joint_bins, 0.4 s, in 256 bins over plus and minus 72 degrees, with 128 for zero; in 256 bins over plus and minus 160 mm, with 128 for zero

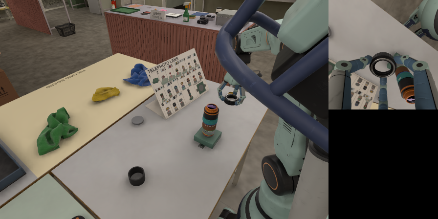R joints 47 -4 112 8 65 -142, 252 -259 177, 1 -1 -100, -3 100 -1, 55, tips 0 -36 146, 30 18 146, -31 18 146. Torso joints 224. Base. Camera 38 500 701, 49 -62 -62, -80 -60 -4

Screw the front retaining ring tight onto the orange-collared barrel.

108 117 124 124 141 106 73 128 128 128 128 128 128 128 128 128 128 128 128 128
